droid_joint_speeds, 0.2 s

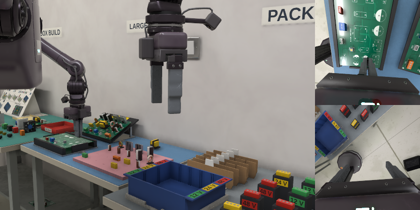R joints -4 126 0 114 -69 31 120, 389 -424 322, 0 0 -100, 0 -100 0, 110. L joints 74 105 -112 117 -54 -12 40, 239 457 57, 0 0 -100, 84 54 0, 4. Torso joints 808. Base. Camera 230 -999 409, 24 96 -16, 97 -24 0

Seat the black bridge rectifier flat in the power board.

[-0.02, -0.01, 0.00, 0.00, 0.02, -0.02, 0.01, 0.00, -0.01, 0.36, -0.07, -0.53, 0.15, 0.40, -0.80, 1.00, 0.011, 0.000, 0.000, 0.00]
